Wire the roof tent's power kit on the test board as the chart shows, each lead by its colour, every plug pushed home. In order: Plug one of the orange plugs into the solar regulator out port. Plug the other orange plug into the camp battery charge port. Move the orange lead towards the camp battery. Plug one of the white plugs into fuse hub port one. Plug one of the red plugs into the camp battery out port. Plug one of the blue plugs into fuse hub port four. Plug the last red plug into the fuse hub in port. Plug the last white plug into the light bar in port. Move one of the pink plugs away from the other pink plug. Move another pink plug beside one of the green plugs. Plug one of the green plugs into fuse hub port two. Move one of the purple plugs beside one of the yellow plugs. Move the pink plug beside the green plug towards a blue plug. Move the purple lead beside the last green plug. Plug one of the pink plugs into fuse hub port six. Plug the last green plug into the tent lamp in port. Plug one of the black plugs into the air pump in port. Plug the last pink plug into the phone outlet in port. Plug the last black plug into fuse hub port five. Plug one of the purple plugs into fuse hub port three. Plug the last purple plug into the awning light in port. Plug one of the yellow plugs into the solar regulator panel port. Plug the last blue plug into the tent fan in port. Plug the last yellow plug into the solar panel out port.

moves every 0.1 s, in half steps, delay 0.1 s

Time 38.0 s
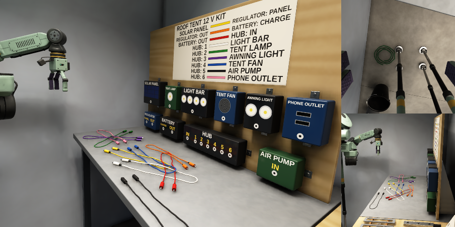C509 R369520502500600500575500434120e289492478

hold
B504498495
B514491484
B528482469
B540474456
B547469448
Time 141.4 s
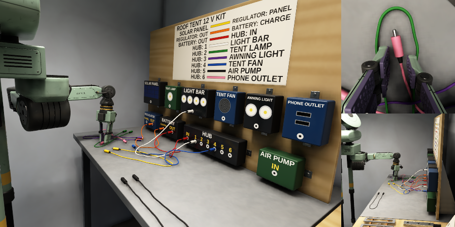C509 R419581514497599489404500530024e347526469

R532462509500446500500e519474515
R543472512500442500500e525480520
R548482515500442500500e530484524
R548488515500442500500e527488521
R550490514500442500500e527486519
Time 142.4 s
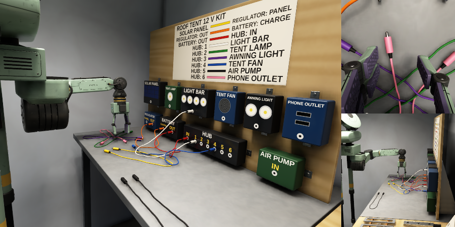C509 R440571520507599490418500443053e360519479

R512498505502498499500
hold
R500500500500500500500
hold
R500502500500500500470
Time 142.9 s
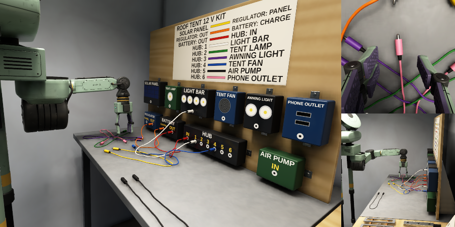C509 R444570521507599490420500440053e362519480

R496510499500498500500
R494522500500494500500e493504496
R492536502500490500500e491514497
R492544502500486500500e491520497
R496546501e493520498
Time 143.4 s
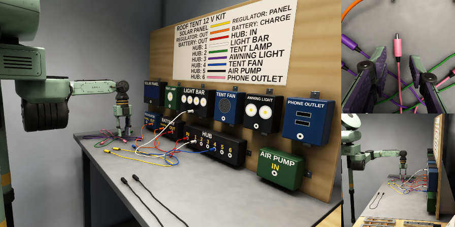C509 R442577521508599491424500435023e361521480

R498536501
R500524500500498500500
R500514500
R500506500
hold
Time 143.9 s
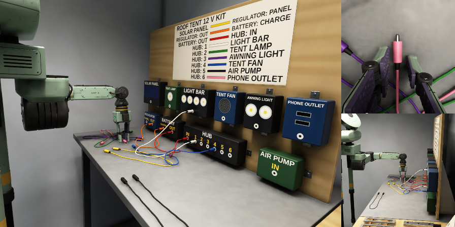C509 R442582521508599491426500433023e360524480

hold
R500504500500500500476
R501504502
hold
R498504501498502501500
hold
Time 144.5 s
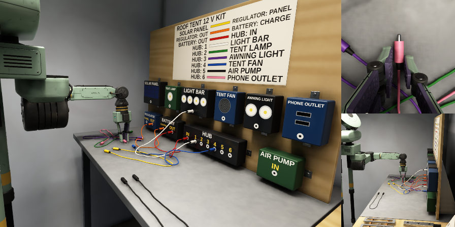C509 R442583522508599491426501433012e360524480

hold
hold
hold
hold
hold
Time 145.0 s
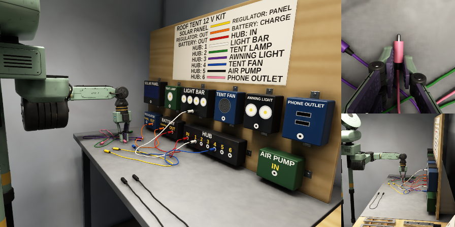C509 R442583522509599491425501434011e360524480

hold
hold
R500488500
R501470502498498501500
R508454521500490500500
R516448539500478500500e527466513
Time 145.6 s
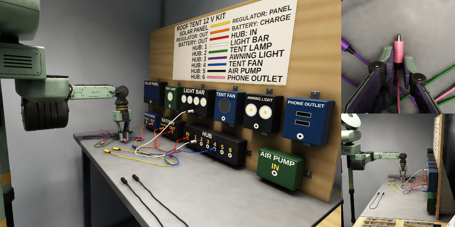C509 R442579522508599491426500433011e361522480

R524464551500460500500
R522484554500444500500
R518496553500436500500
R509500552502434499500e517490508
R502500548502434499500e512486505
